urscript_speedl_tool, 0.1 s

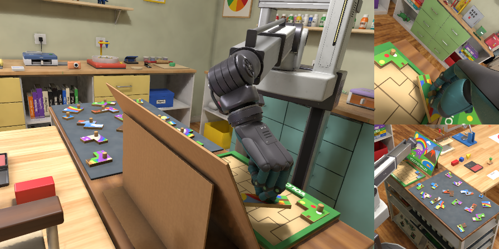R 173 280 428, -1 100 1, 65 1 -76, 2, tips 15 41 122, 24 63 123, 6 53 122, -8 30 72, -18 31 64. Base. Camera 360, 3 34 94, 100 -9 0

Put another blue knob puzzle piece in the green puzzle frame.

speedl(in_tool([0.022, 0.063, 0.002, -0.02, 0.00, -0.72]), a=5)
rq_move(255)
set_thumb([0.000, 0.000, 0.000])
set_index([0.000, 0.000, 0.000])
set_middle([0.000, 0.000, 0.000])
set_ring([0.000, 0.000, 0.000])
set_little([0.000, 0.000, 0.000])
set_base([0.000, 0.000, 0.00])
